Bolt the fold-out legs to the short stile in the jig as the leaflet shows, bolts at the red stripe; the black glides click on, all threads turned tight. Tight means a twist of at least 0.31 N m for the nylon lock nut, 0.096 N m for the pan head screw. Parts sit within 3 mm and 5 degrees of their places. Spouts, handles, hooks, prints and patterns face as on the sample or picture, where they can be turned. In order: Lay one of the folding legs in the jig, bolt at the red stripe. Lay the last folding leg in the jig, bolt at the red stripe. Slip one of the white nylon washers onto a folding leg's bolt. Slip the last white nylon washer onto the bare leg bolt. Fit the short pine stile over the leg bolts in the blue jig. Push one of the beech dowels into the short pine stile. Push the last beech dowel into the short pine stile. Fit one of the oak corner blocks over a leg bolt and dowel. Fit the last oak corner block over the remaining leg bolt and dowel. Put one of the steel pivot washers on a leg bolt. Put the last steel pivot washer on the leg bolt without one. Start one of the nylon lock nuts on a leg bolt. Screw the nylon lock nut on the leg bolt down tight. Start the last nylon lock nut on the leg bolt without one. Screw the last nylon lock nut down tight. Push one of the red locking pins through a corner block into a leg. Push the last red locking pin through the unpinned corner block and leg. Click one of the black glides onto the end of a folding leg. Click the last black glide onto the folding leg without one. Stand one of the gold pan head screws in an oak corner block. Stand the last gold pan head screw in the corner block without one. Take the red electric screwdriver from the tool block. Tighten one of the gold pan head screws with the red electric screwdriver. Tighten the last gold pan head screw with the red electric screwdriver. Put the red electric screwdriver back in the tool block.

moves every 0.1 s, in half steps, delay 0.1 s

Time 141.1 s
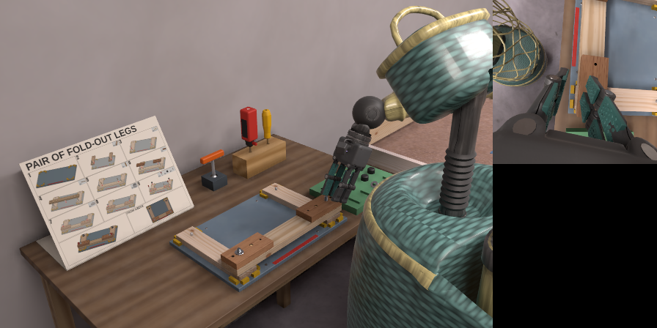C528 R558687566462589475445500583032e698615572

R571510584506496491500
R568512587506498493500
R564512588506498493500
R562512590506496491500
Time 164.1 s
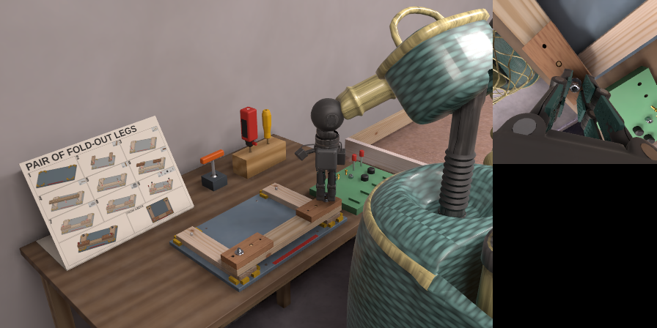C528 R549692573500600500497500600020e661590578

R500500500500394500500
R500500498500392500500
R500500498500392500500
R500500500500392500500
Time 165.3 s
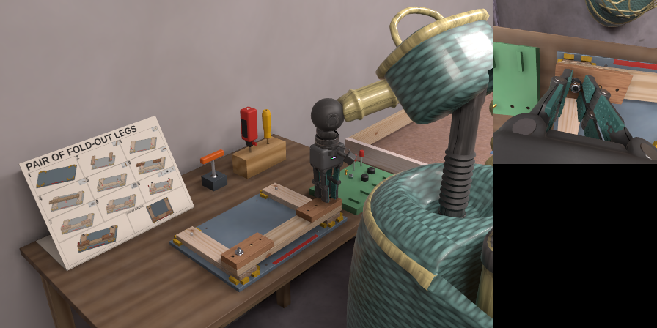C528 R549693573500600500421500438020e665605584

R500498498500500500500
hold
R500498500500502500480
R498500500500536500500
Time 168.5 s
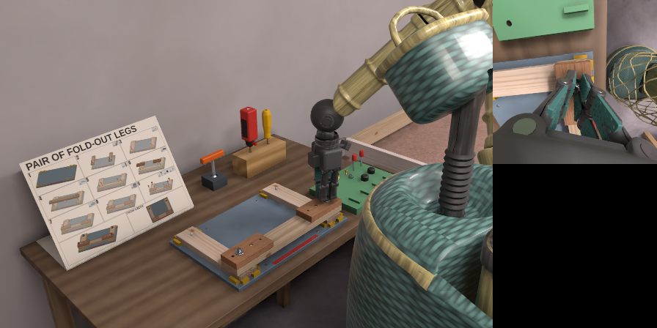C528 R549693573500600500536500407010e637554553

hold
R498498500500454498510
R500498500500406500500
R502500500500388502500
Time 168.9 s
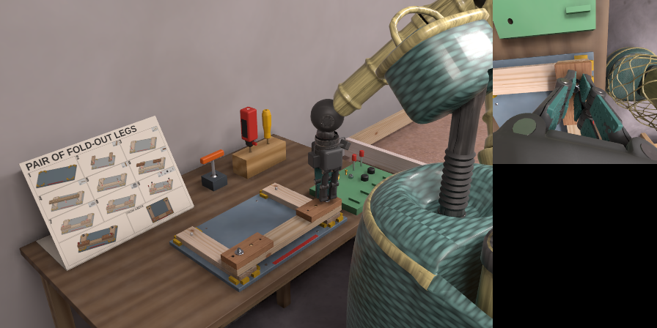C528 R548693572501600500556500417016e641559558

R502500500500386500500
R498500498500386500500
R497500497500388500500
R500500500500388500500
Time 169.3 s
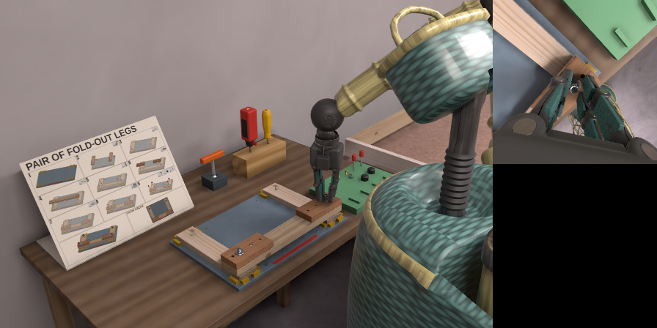C528 R549693572500600500599500486020e651571567

R500500500500386500500
R500500500500390500500
R500500500500392500500
R500500498500394500500
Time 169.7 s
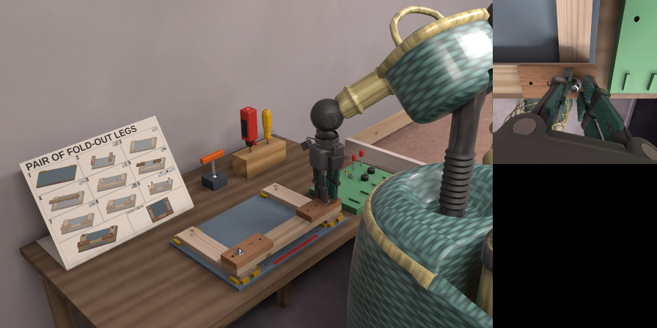C528 R549693573500600500578499563020e657581574

R498500498500392500500
R498500500500392500500
R500500500500392500500
R500500500498392500500
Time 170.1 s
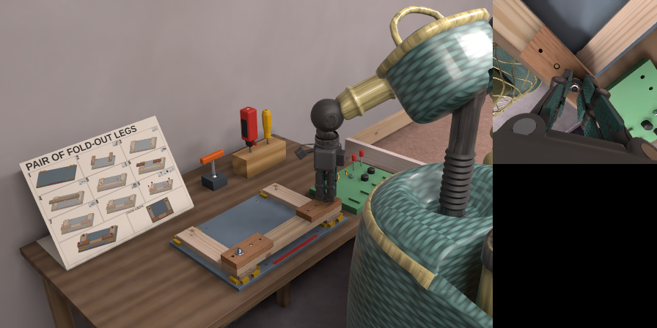C528 R549693573500600501509499600020e661589578

R500500498498394500500
R498500500500392500500
R500500500500392500500
R500500500500394500500
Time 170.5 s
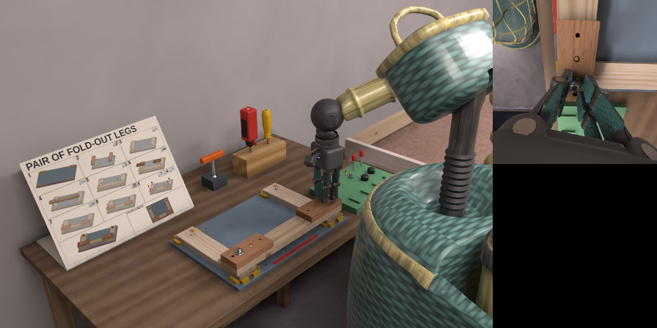C528 R549693573500600500435500576020e663596581

R500500500500394500500
R498500498500392500500
R498500498500392500500
R500500500500392500500
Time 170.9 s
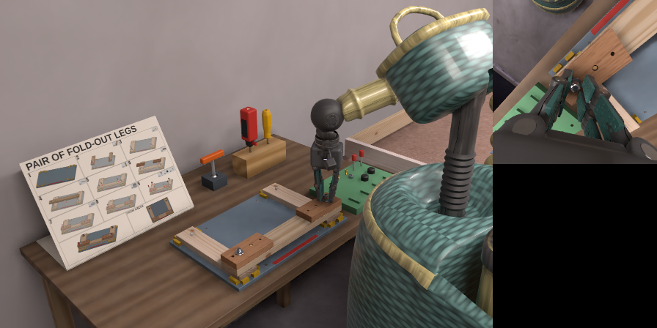C528 R549693573500600500400500507020e664601583

R500500500500394500500
R498500500500406500500
R498500500500446500500
hold
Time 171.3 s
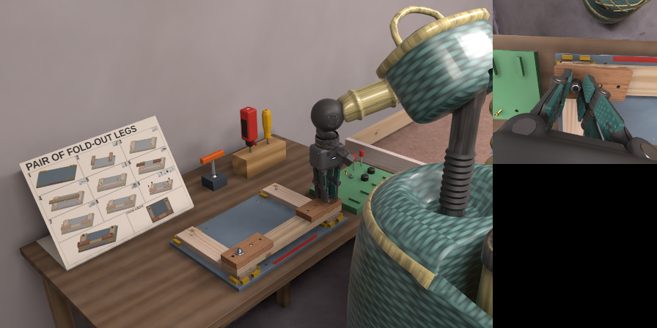C528 R549693573500600500420500440020e665605584

R500498498500498500500
hold
R500500500
R500500500500514500480
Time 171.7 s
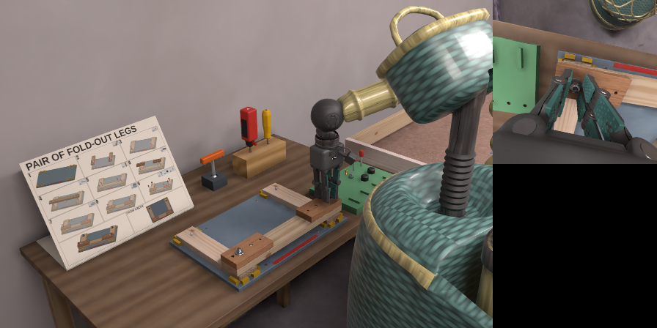C528 R549693573500600500422500438020e665605584

R500500500500554500500
R498500500500590500500e495486495
R498500500500604500500
R500498500500608500500
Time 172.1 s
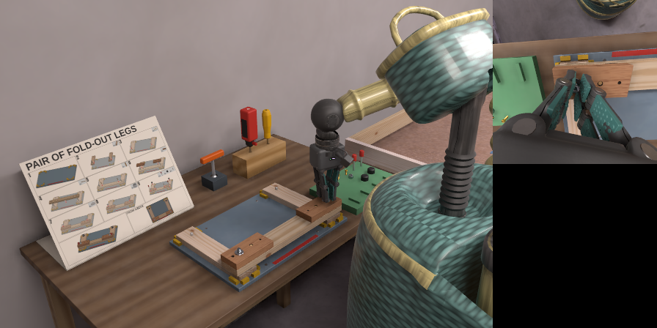C528 R549693573500600500402500479009e664602583

R500498500500608500500
R500498500500608500500
R500498500500608500500e492476490
R500498500500608500500
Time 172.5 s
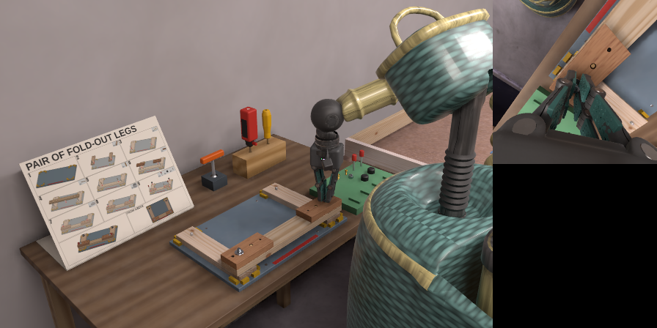C528 R549693573500600500416500555009e663596581

R500498500500608500500
R498498500500608498500
R498498500500608498500e489468487
R500498500502608500500
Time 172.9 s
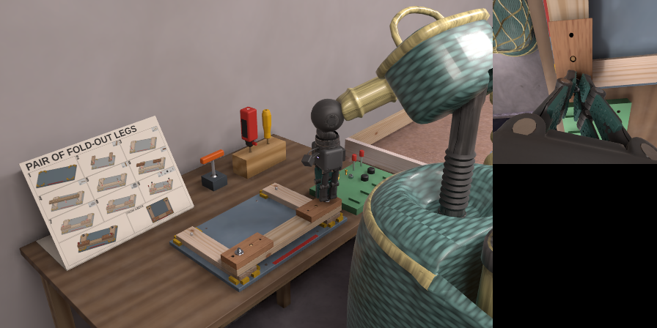C528 R549693573500600500481500598009e661590578

R500498500502608500500
R500498500500608500500
R498498500500608500500
R500498500500608500500
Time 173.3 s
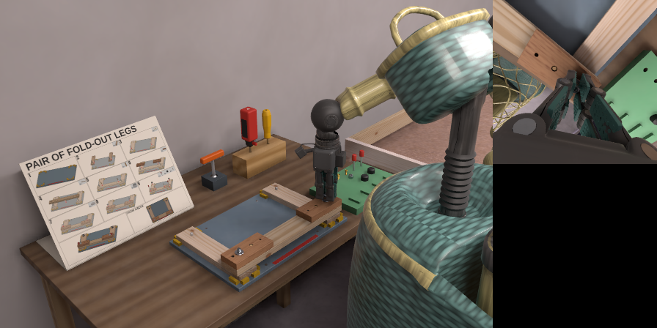C528 R549693573500600500557500582009e658582574

R500498500500608500500
R498498500500610500500e477458476
R498498500500612498500
R500498500500614500500
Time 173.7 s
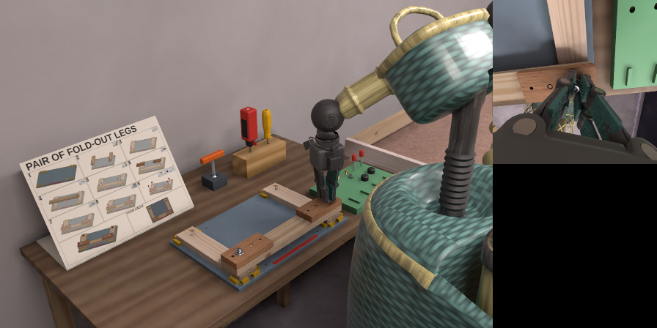C528 R549693573500600500599500516009e652573569

R500498500500614500500
R500498500500614500500
R498498500500612498500
R498500500500612498500
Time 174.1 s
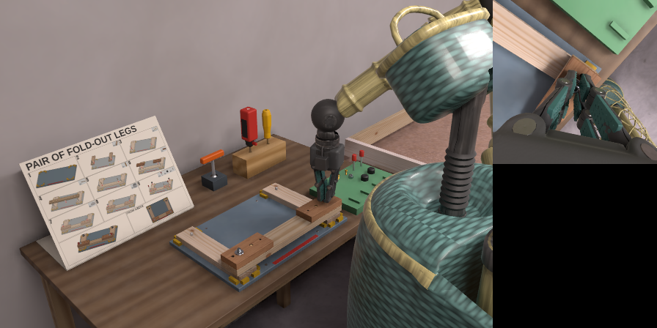C528 R549693573500600500578500437009e644561560

R500498500500592500500e458456458
R500498500500550500500
hold
hold
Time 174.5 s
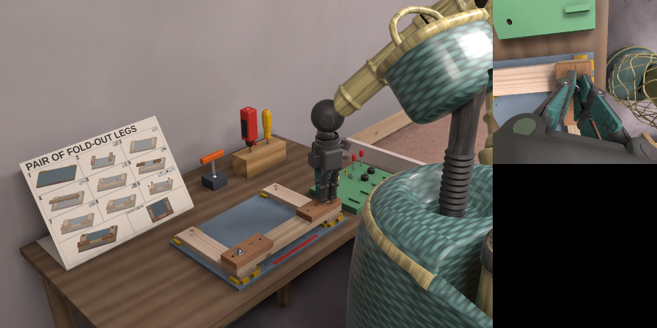C528 R549693573500600500536500407009e638555554

hold
R498498500502454500510
R500498500502406500500
R502500500500388500500
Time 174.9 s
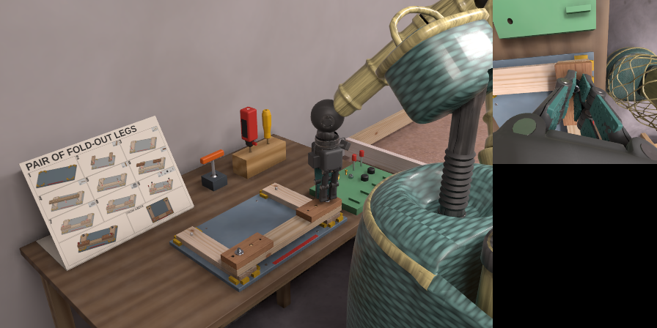C528 R548693572500600501556501417019e643559559

R502502500500386500500
R498500500500386500500
R498500498500388498500
R500500500500388500500
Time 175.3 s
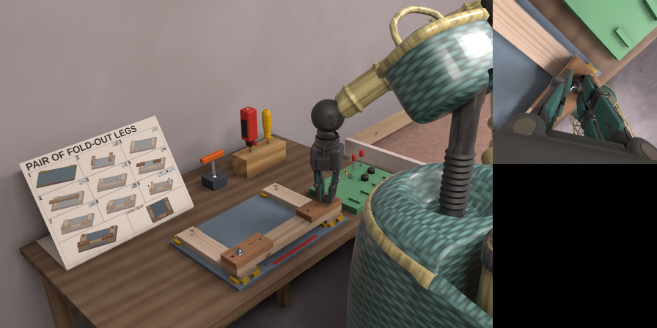C528 R548693573500600500599500486019e652572568

R500500500500388500500
R500500498500390500500
R498500498500390500500
R498500500500392500500
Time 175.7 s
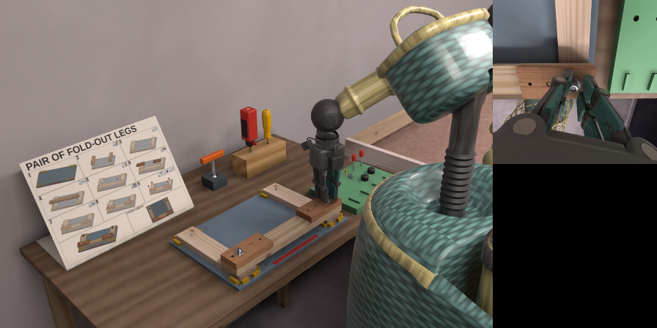C528 R549693572500600500578500563019e657582574

R500500500500392500500
R500500500500392500500
R500500500500394500500
R498500500500394500500
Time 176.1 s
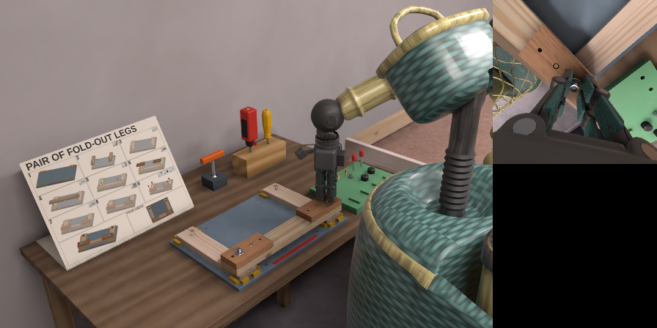C528 R549693573500600500509500600019e661590578

R500500500500392500500
R500500498500392500500
R500500498500392498500
R498500500500392498500
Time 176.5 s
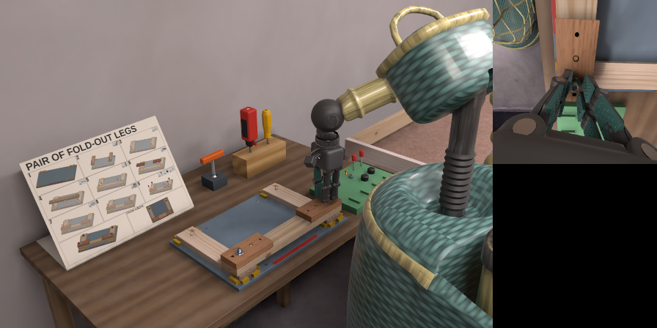C528 R549693573500600500435500576019e663596581

R498500500500392500500
R500500500500392500500
R502500500500392500500
R498500500500394500500e506532512
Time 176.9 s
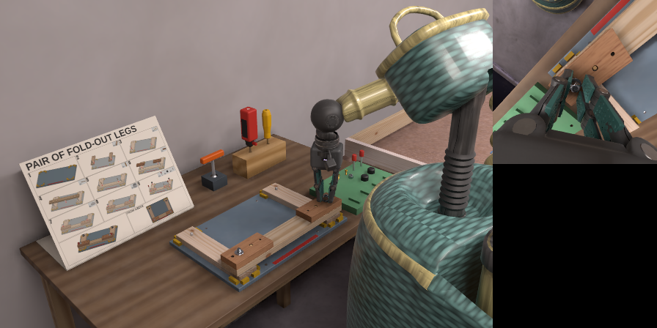C528 R549693573500600501400500507019e664601583

R498500498500394500500
R500500498500404500500
R500498500500446500500
R498500500500482498500
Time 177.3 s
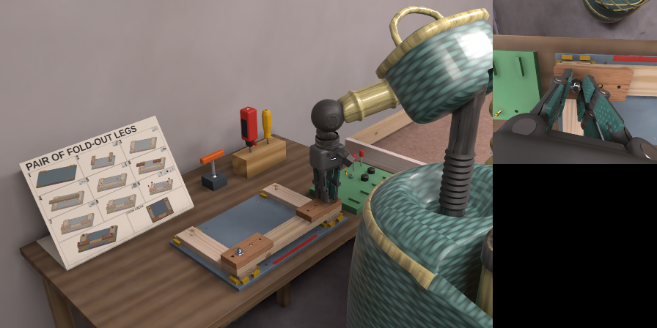C528 R549693573500600500420500440019e666606585

hold
hold
R502500498500546500481
R502500498500590502500
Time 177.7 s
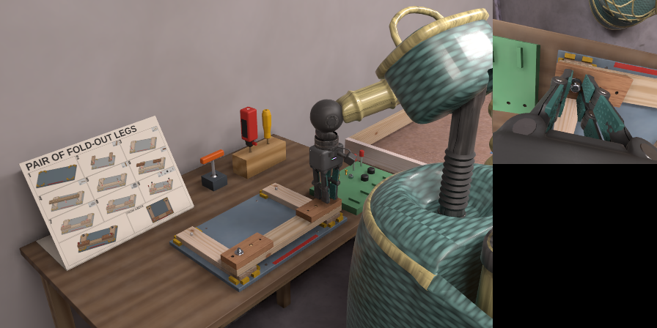C528 R549693573500600500420501441019e665605584

R500498500500606500500
R498498500500608500500
R498498500500606500500
R500498500500608500500e498478491
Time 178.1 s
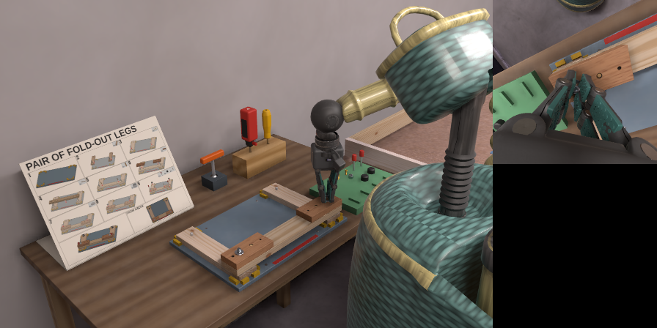C528 R549693573500600500401500514010e664600582

R500498500500608500500
R500498500500608500500
R500498500500608500500
R500498500500608500500
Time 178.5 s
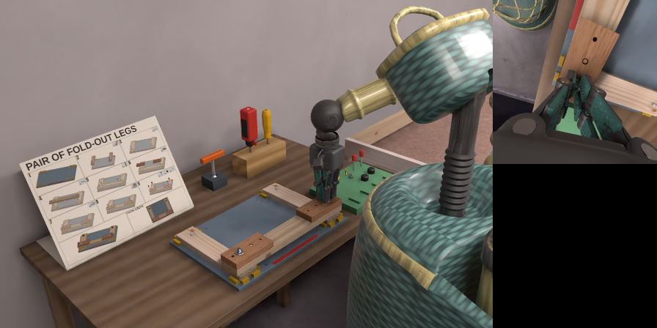C528 R549693573500600500440500580010e662594580

R500498500500608500500e491472488
R500498500502608498500
R498498500502608498500
R500498500500608500500
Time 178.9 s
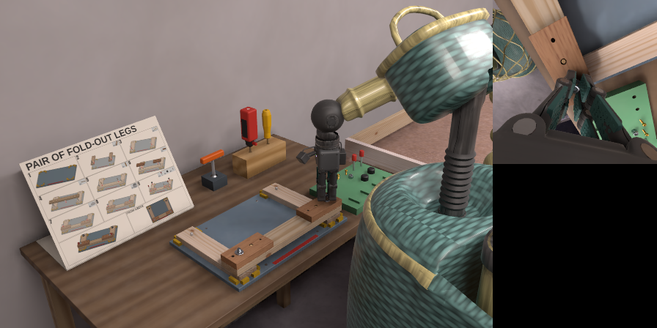C528 R549693573500600500516500599010e659587577

R500498500500608500500e488468483
R500498500500608500500
R500498500500610500500
R500498498502610498500
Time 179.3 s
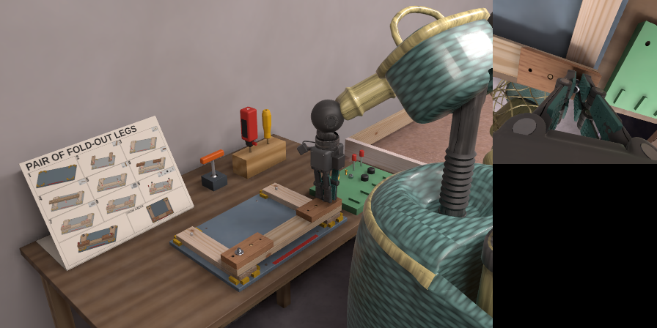C528 R549693573500600499582501557010e657580573

R500498498500612498500
R500498500500612500500
R500498500500614500500
R500498500500614498500
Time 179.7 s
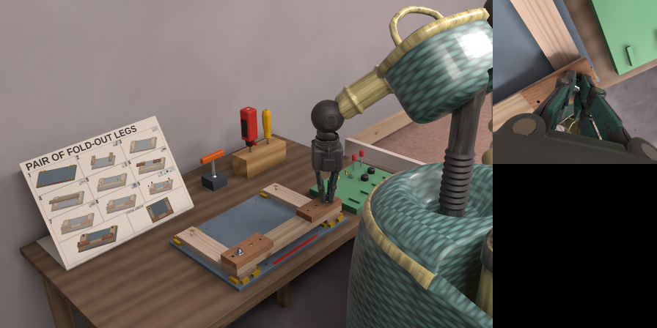C528 R549693573499600500598500479010e650569566

R498498500500614498500e456446457
R498498500500612500500
R500498500500600500500
R500498500500558498500
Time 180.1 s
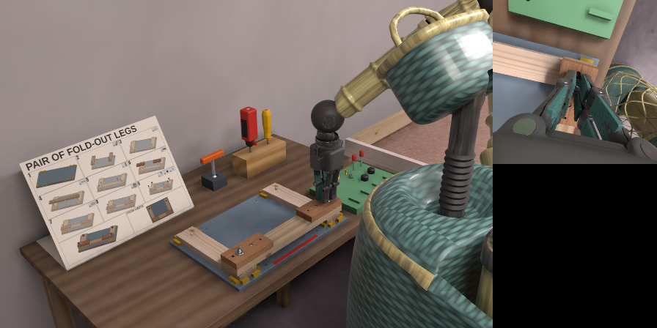C528 R549693573499600500550500414010e641558557

hold
R500498500500502500500
hold
hold
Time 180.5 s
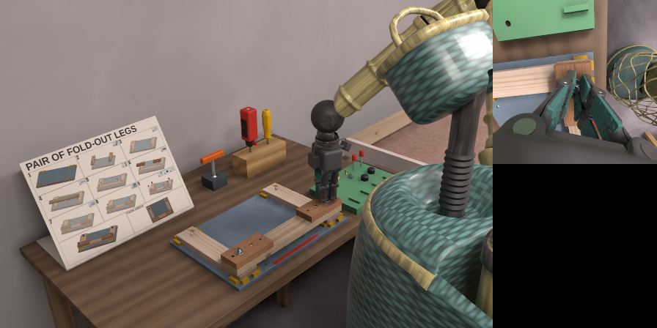C528 R549693573500600500536500407010e639557556

R500498500500454500510
R500496500500408500500
R502498500500388500500
R500500500500386500500
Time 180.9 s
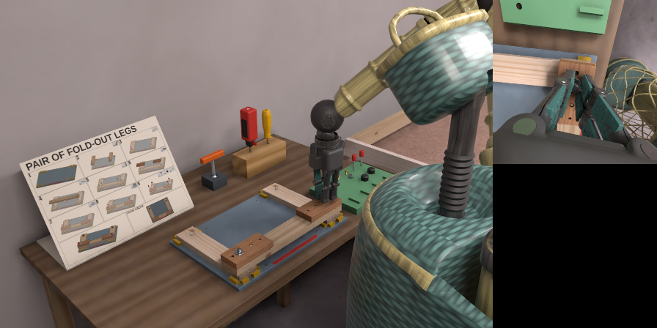C528 R549693573500600500571500430020e646564562

R497500497500386500500
R498500498500388500500
R500502500500388500500
R500500500500388500500
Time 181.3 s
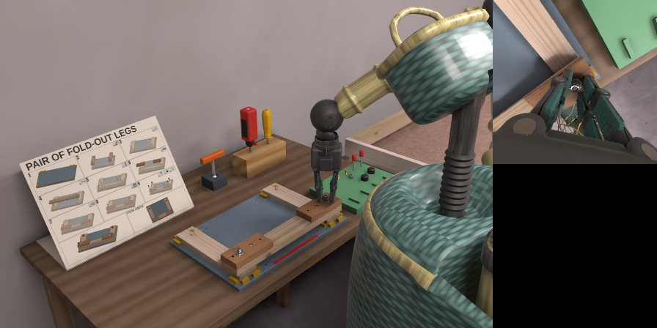C528 R549693573500600500600500507020e654576571

R500500500500388500500
R500500500500392502500
R500500500500392502500
R500500498500394500500
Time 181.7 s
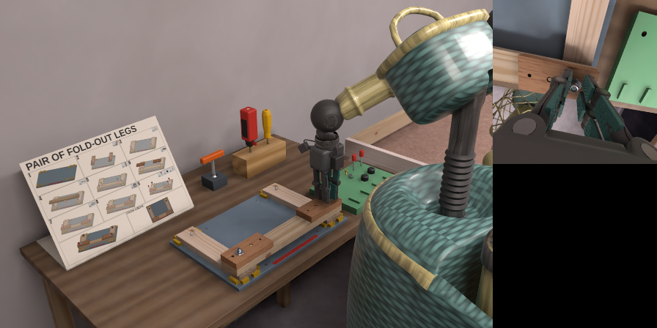C528 R549693573500600500564500577020e659585576

R498500498500392500500
R498500500500392500500
R500500500500392500500
R500500500500392500500
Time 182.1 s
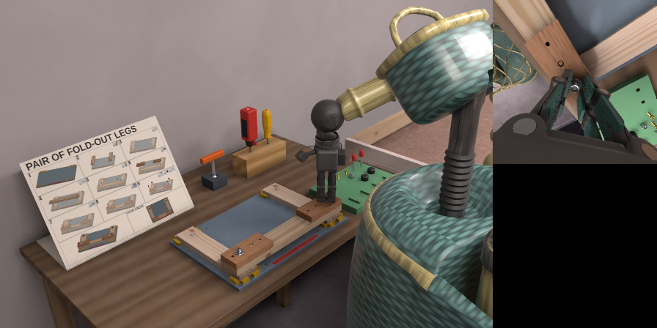C528 R549693573500600500489500599020e662593579

R500500498500394500500
R498498500500394500500
R498500500500392500500
R500500500500392500500
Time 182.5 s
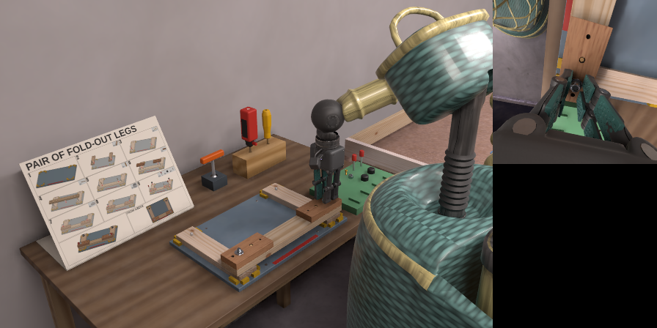C528 R549693573500600500422500562020e664598582

R500500498500392500500
R500500498500394500500
R498500500500394500500
R498500500500392500500
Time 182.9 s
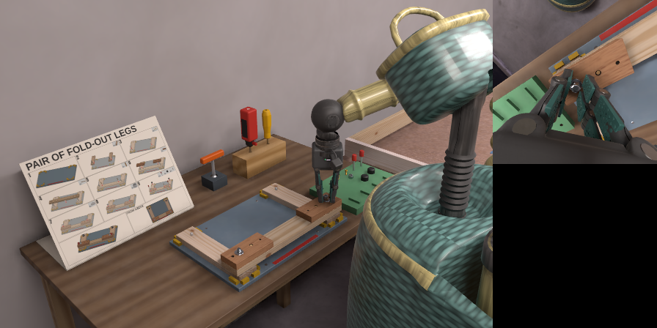C528 R549693572500600500401500488020e665604584

R500500500500404500500
R500500500500444500500
hold
hold
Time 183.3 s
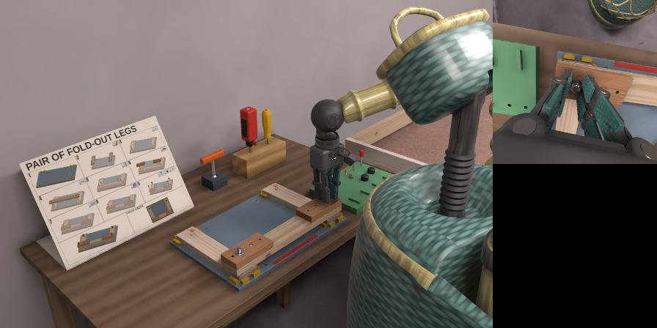C528 R549693573500600500422500438020e665606585

R500500498500546500480
R500500498500590500500e497486495
R498498500502606500500
R498498500502606500500
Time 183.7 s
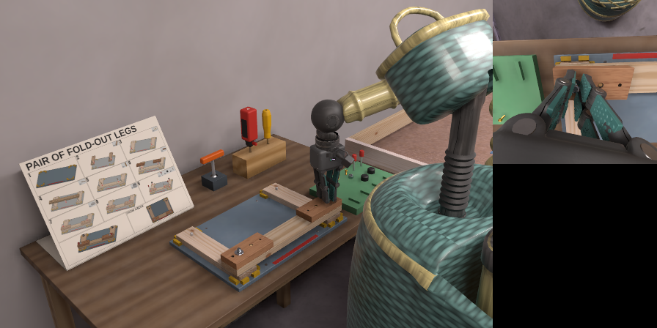C528 R549693572500600500403500475010e665603584

R500498500500608500500
R500498500500610500500
R500498500500608500500e495480493
R500498500500608500500
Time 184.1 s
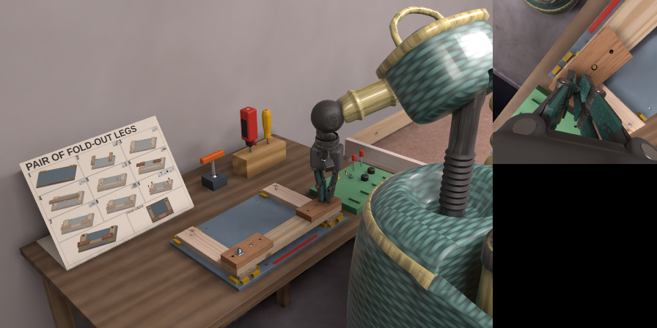C528 R549693573500600500414500552010e663598582

R500498500500606500500
R500498500500608500500
R500498498500608500500
R500498498500608500500
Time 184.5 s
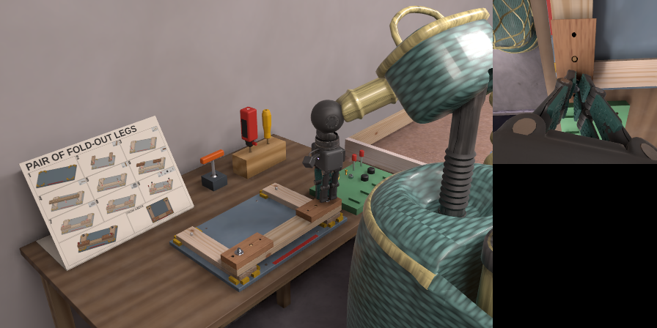C528 R549694573500600500477500597009e661592579

R500498500500608500500
R498498500500608500500e487468485
R498498500500608500500
R500498500500608500500
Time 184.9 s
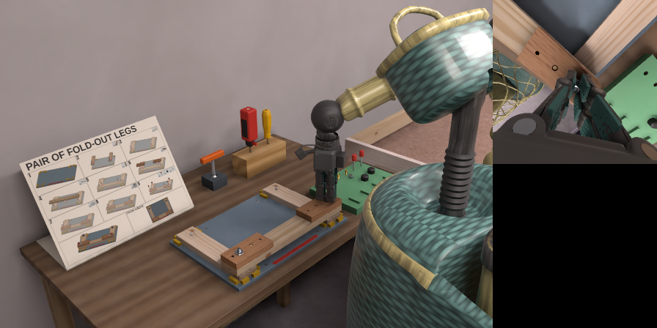C528 R549694572500600500553500585009e658585576

R500498500500608500500
R500498500500608498500e479460477
R500498500500610498500
R500498500500610500500
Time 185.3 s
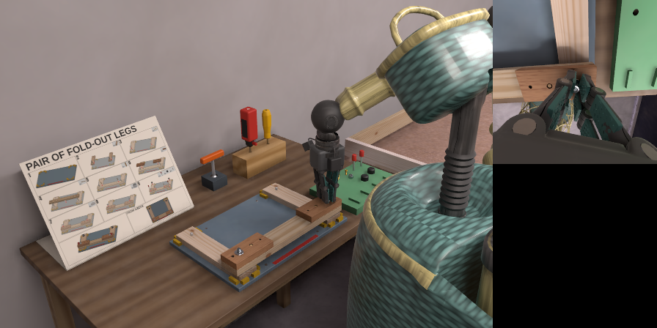C528 R549694573500600500598500521009e654576571

R500498500500612500500
R500498500500614498500
R498498500500612498500
R500498500500612500500e456446459
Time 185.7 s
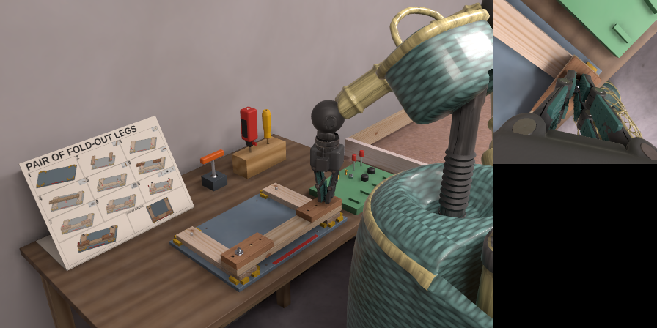C528 R549694573500600500582500442009e646565563

R500498500500604500500
R500498500500564500500
hold
hold
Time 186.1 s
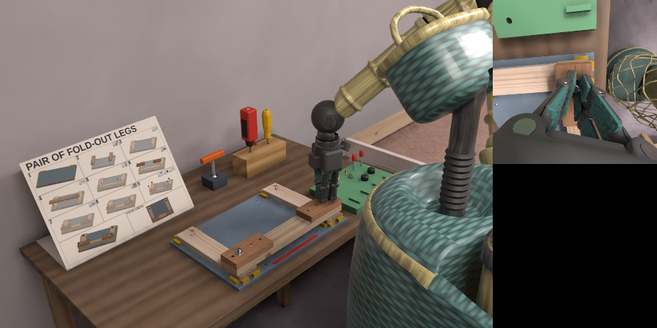C528 R549694573500600500536500407009e640558557

R500498500500500500500
hold
R500498500500490498510
R500498500500448500500
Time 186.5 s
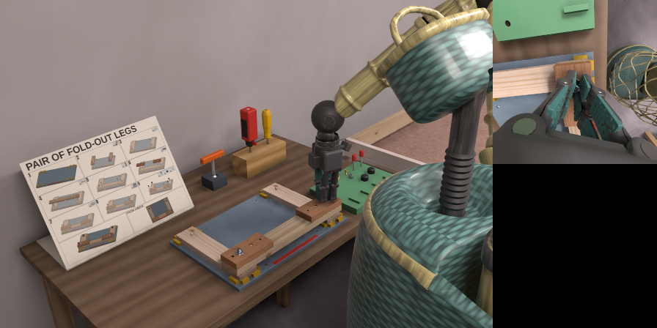C528 R549694573500600500536500407009e640558558

R500498500500408500500
R500498500500390500500
R500498500500386500500
R500500498500388500500
